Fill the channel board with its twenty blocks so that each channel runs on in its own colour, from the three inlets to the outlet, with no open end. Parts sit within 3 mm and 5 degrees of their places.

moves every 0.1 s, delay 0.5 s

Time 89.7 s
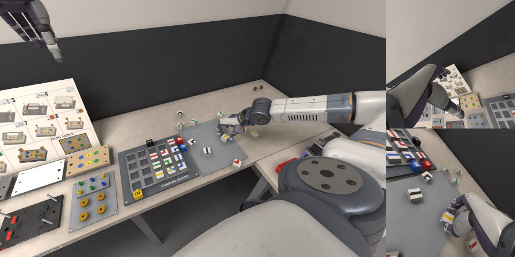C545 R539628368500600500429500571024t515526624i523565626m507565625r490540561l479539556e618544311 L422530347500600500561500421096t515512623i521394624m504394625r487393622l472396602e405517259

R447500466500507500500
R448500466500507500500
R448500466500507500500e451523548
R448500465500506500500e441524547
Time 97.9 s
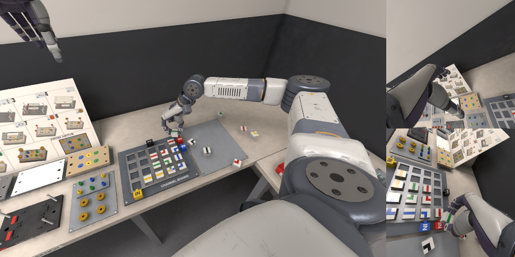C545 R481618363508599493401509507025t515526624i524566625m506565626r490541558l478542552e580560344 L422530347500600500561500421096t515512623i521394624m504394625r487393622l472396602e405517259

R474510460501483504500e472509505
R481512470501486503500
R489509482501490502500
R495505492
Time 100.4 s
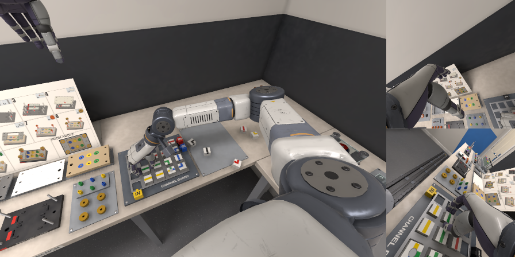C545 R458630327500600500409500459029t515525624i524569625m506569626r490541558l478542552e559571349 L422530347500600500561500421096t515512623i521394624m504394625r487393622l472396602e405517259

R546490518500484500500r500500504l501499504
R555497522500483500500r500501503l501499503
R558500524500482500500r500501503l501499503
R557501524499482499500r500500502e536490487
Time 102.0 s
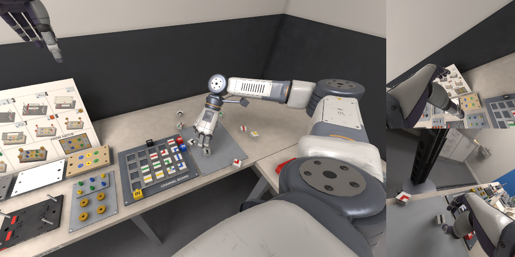C545 R520619353499600500457500410038t515520624i524573625m506574626r490540566l479539559e595558336 L422530347500600500561500421096t515512623i521394624m504394625r487393622l472396602e405517259

R557502524501482499500
R555506523501481499500
R551510521501482498500
R543514518500483498500
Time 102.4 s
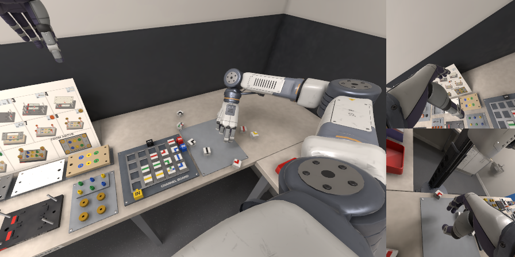C545 R542619362499600500479500402038t515520624i524573625m506574626r490540566l479539559e600556333 L422530347500600500561500421096t515512623i521394624m504394625r487393622l472396602e405517259

R532516514500486499500
R519513509500490499500
R509507504501495499500
R502502501501498499500
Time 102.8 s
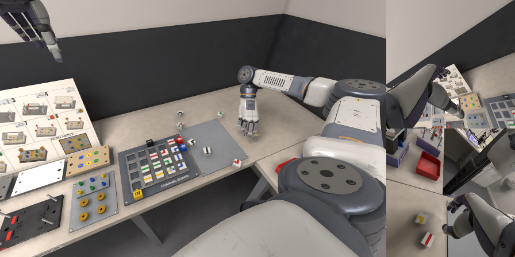C545 R563620370499600500503500400038t515520624i524573625m506574626r490540566l479539559e602555331 L422530347500600500561500421096t515512623i521394624m504394625r487393622l472396602e405517259

hold
hold
hold
hold
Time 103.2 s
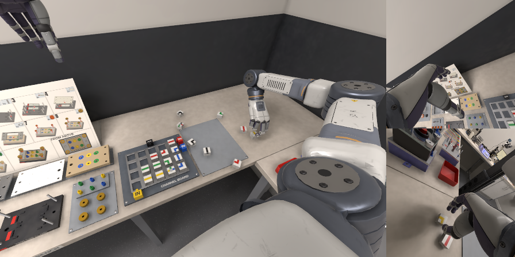C545 R575625375499600499520499402038t515520624i524573625m506574626r490540566l479539559e601556331 L422530347500600500561500421096t515512623i521394624m504394625r487393622l472396602e405517259

R500501501
hold
hold
hold
R500510500t500502500i500498500m500498499e498499502
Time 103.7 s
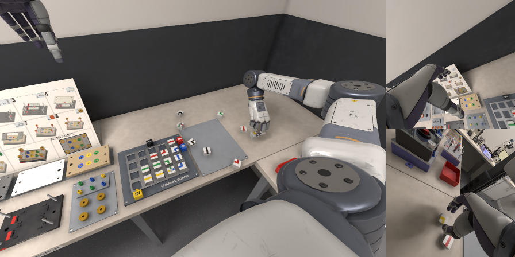C545 R575625375500600500520500402038t515520624i524573625m506574626r490540566l479539559e601556331 L422530347500600500561500421096t515512623i521394624m504394625r487393622l472396602e405517259

R501518499t500506500i500497500m500496499r500500498l500500499
R500519499t500504500i500495500m500494500r499500500l500500501
R500514500t500504500i500495500r500500501
R500507500500499500500t500503500i500495500m500495500r500500501
R500503500i500495500m500495500
Rt500498500i500497500m500495500
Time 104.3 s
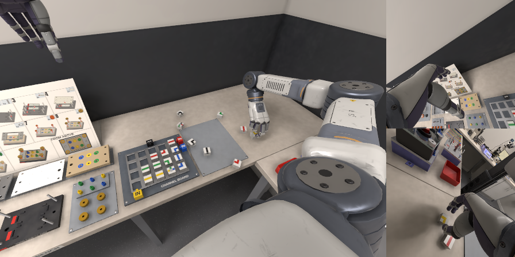C545 R575628375500600500520500402036t515521624i524572625m506573625r490540566l479539559e601557331 L422530347500600500561500421096t515512623i521394624m504394625r487393622l472396602e405517259

Rt500502499m500499499l500500499
Rt500508499i499498499m500499499r500500497l500500497
hold
Rt501508499i500497499m500498499r500500497l501500497
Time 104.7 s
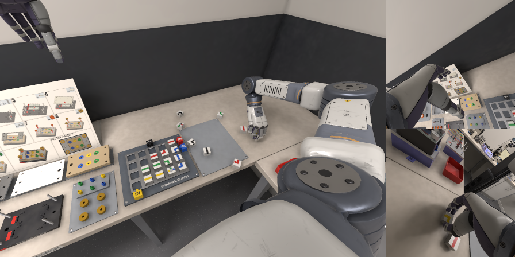C545 R575633375500600500521500402026t515525624i524566626m506567625r490540566l479539560e600558332 L422530347500600500561500421096t515512623i521394624m504394625r487393622l472396602e405517259

R500492500i500496499m500496499r500500497l501501498
R500479500r500500497l501501498
R494468497500503500500r500500497l500500498
R484467491500508500500
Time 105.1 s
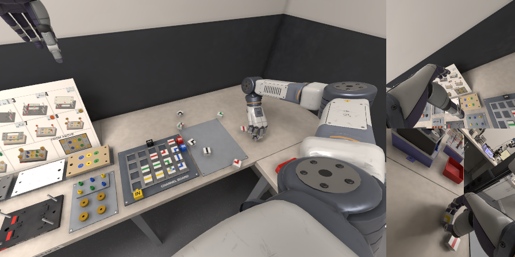C545 R575633375500600500521500402025t515526624i524565625m506566625r490540564l478540558e600558332 L422530347500600500561500421096t515512623i521394624m504394625r487393622l472396602e405517259

R469474484500512500500r500501498l500500498
R457485478500515500500
R447493475500516500500
R444498473500517500500r499501499l500501499
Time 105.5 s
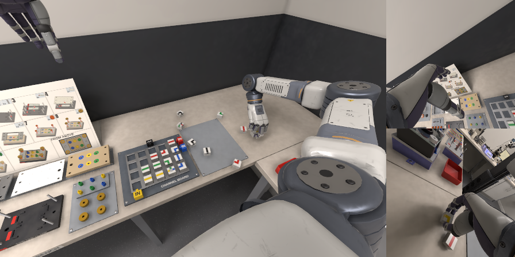C545 R575628375500600500521500402024t516526624i524565625m507565625r490540561l479540555e600557332 L422530347500600500561500421096t515512623i521394624m504394625r487393622l472396602e405517259

R444500472500516501500
R445501472499516501500
R445501472499517501500
R444501472500517501500e491502508
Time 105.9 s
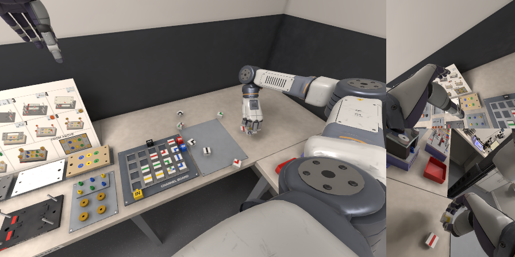C545 R562619369500600501505501400024t516526624i524565625m507565625r490541559l479540553e603555330 L422530347500600500561500421096t515512623i521394624m504394625r487393622l472396602e405517259

R443501472500517501500
R444500473500517501500
R444500472500517501500
R444500472500517501500
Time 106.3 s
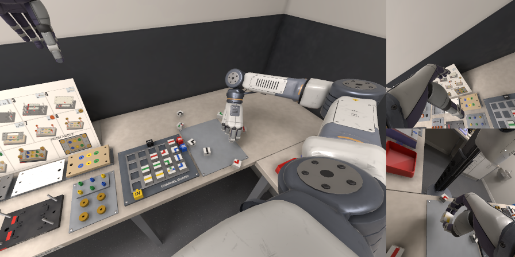C545 R542619358501600500484500401024t516526624i524565625m507565625r490542558l478541552e601556331 L422530347500600500561500421096t515512623i521394624m504394625r487393622l472396602e405517259

R444501472500517501500
R445501473500517501500e477506514
R444501473500516501500
R444500473500516501500
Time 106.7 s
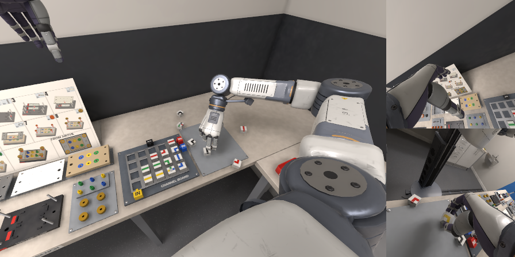C545 R520618347501600500462501407024t516526624i524565625m507565625r490542558l478541552e597557335 L422530347500600500561500421096t515512623i521394624m504394625r487393622l472396602e406517259

R443500472500517501500
R444500472500517501500
R444501472500517501500
R444501472500516501500e455506514
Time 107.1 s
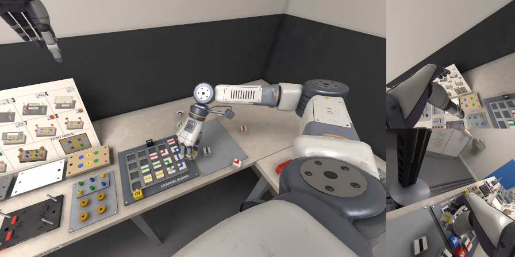C545 R499619336501600500443501418024t516526624i524565625m507565625r490542558l478541552e589560339 L422530347500600500561500421096t515512623i521394624m504394625r487393622l472396602e406517259

R446504473500517501500
R451507476500517501500
R460510480500515501500
R470512485501513500500
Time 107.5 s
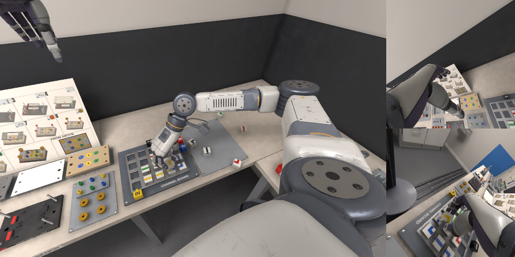C545 R478618326501600500427500432024t516526624i524565625m507565625r490542558l478541552e577564345 L422530347500600500561500421096t515512623i521394624m504394625r487393622l472396602e406517259

R481510491501509500500
R491505496
hold
R500500500
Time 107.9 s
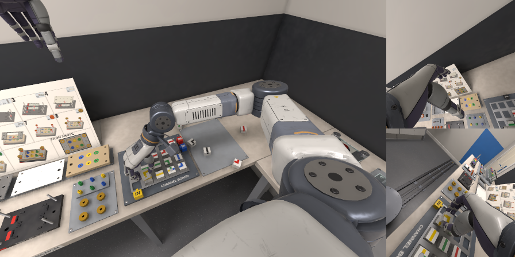C545 R459620316500600499414500450024t516526624i524565625m507565625r490542558l478541552e559567350 L422530347500600500561500421096t515512623i521394624m504394625r487393622l472396602e406517259

hold
R500502500
R500508500
R500515500500501500500
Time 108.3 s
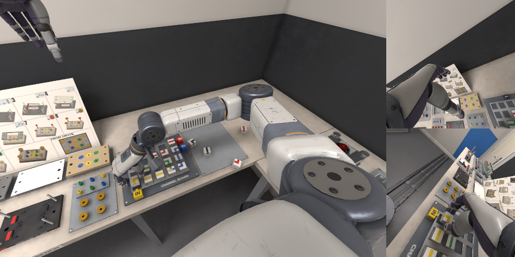C545 R452623312500600500409500459024t516526624i524565625m507565625r490542558l478541552e551570350 L422530347500600500561500421096t515512623i521394624m504394625r487393622l472396602e406517259

R500517500
R500514499
R500508500
R500504500t500506499i500497500m500498500
Rt500502500i500499500m500499500
R500500500t500499500i500501500m500501500
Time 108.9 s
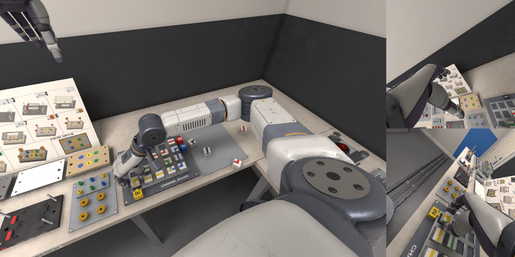C545 R452626312500600500409500459024t516526624i524565625m507565625r490542558l478541552e551571350 L422530347500600500561500421096t515512623i521394624m504394625r487393622l472396602e406517259

Rt500497500i500503500m500503500
R500500500i500503500
hold
Rt500497500
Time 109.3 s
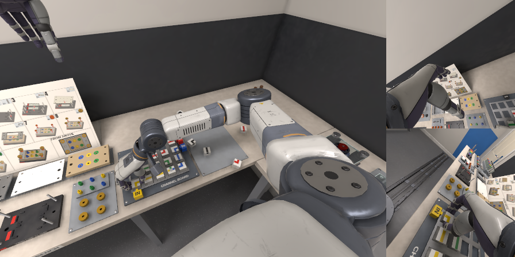C545 R452630312500600500409500460025t516526624i524565626m507565626r490542558l478541552e551573349 L422530347500600500561500421096t515512623i521394624m504394625r487393622l472396602e406517259

hold
Rt500497500
R500498500t500496500
R500488500
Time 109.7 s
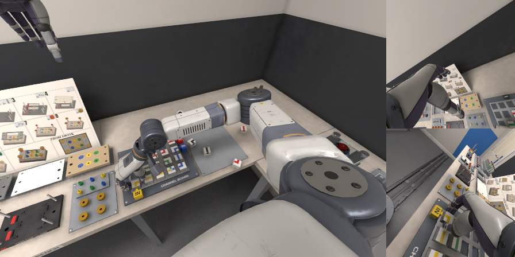C545 R452630312500600500409500460028t516525624i524568626m507568626r490542558l478541552e551573349 L422530347500600500561500421096t515512623i521394624m504394625r487393622l472396602e406517259

R502478501500499500500t500493501i500505500m500505500r500500501l500500501
R512473503501496500500r500499504
R525477505502493499500t500499500r500499504l501497503
R540486508503490499500t499502500r500500504l501498504
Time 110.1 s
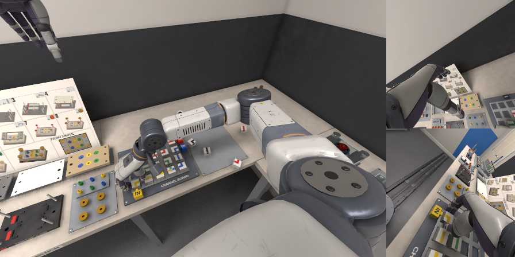C545 R452629312500600500409500460029t516524624i524569626m507569626r490542558l478541552e550573349 L422530347500600500561500421096t515512623i521394624m504394625r487393622l472396602e406517259

R550494511503489499500r500501503l500499502e547485494
R557499512503488499500r500500502l500500502e553486489
R559500513503488499500r500500502l500500502e555485485
R558500512502488499500
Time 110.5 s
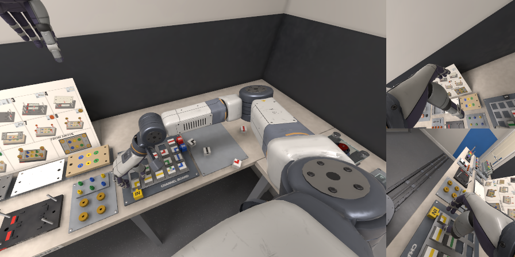C545 R453623312500600501409501458039t516518625i524573626m507572626r490541559l478541553e552570350 L422530347500600500561500421096t515512623i521394624m504394625r487393622l472396602e406517259

R557501512503488499500l501500502
R557500512503487500500r500499501
R558500512503487500500
R558500512503488500500
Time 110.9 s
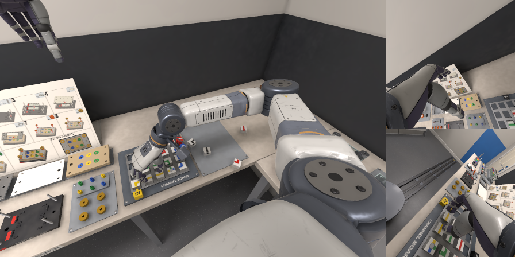C545 R471619317501600505416503446039t515520625i524574626m507573626r490541564l478539557e569564348 L422530347500600500561500421096t515512623i521394624m504394625r487393622l472396602e405517259

R558501512503488499500
R557501512503488499500
R557500513503487500500
R558501513503487500500
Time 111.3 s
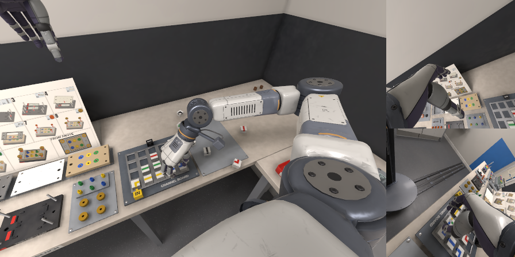C545 R493619321500600509426506433039t515520625i524574626m507573626r490541565l479539559e589559340 L422530347500600500561500421096t515512623i521394624m504394625r487393622l472396602e406517259

R557503512503488501500
R554508511503488500500
R548512510503488501500
R537514508503489500500
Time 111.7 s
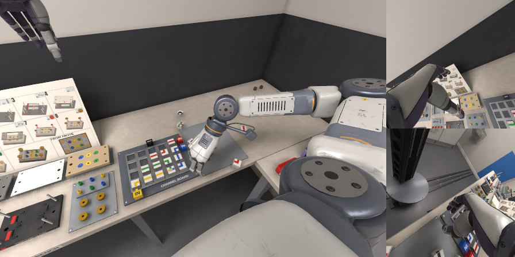C545 R515619326498599513437509423039t515520625i524574626m507573626r490540566l479539559e606552327 L422530347500600500561500421096t515512623i521394624m504394625r487393622l472396602e405517259

R526514506502492500500
R513510503501495500500
hold
hold
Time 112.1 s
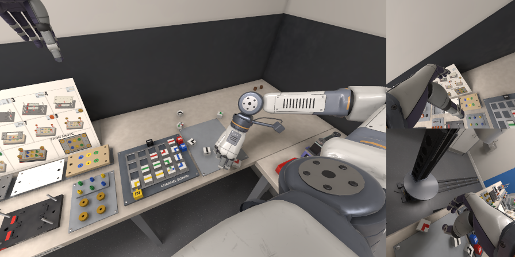C545 R537620331494598516450511414039t515520625i524574626m507573626r490540566l479539559e617545313 L422530347500600500561500421096t515512623i521394624m504394625r487393622l472396602e405517259

hold
R498507502501500498500t500502499i499498499m499498499
R497514503501499497500t501507499i499495499m499496499r500500499l500500499
R498516503t500505500i500494500m500495500r500500501l500500501
